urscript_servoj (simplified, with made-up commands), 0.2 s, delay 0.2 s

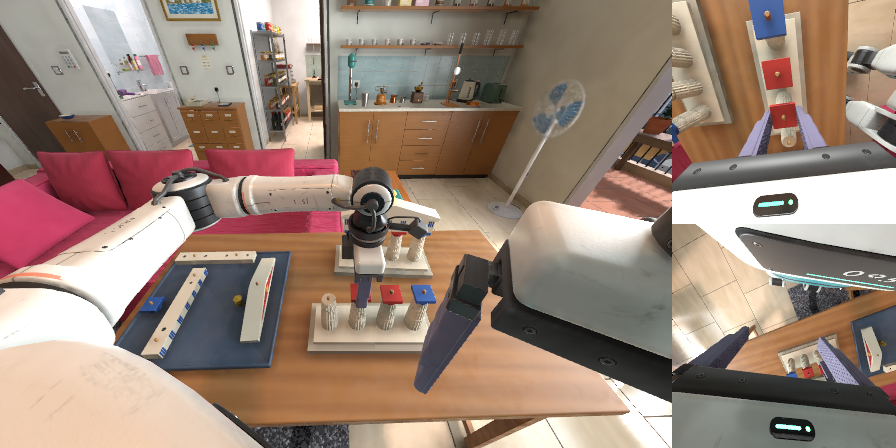R joints 115 23 -71 122 -54 101 -74, 248 -61 374, 0 0 -100, 1 100 0, 128. L joints 80 36 -80 105 -97 96 6, 442 140 162, 0 0 -100, -88 -48 0, 43. Torso joints 391. Base. Camera 146 41 593, 69 38 -61, 48 -88 0
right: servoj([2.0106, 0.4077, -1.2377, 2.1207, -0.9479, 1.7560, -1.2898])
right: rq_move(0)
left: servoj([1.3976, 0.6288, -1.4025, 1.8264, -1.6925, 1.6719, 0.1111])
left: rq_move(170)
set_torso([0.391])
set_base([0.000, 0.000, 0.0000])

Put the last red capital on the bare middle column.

left: servoj([1.3881, 0.6293, -1.4081, 1.8258, -1.7028, 1.6616, 0.1099])
left: rq_move(150)
set_base([0.000, 0.000, 0.0004])
